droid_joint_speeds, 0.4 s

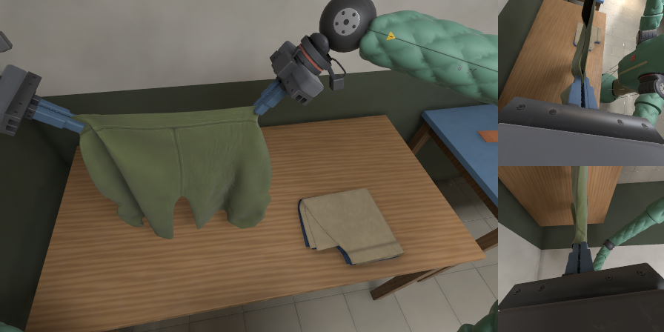R joints 153 29 -118 96 -13 63 130, 620 54 554, 0 65 -76, -98 -14 -11, 2. L joints 102 61 -47 90 138 -106 -31, 621 406 553, -1 -74 -67, -100 0 0, 3. Torso joints 466. Base. Camera 205 163 913, 59 -13 -79, -17 -98 3

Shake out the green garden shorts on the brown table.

[-0.02, -0.03, 0.01, -0.10, 0.01, 0.07, -0.02, 1.00, 0.04, -0.07, -0.01, -0.10, -0.03, -0.04, 0.00, 1.00, 0.002, 0.000, 0.000, 0.000]
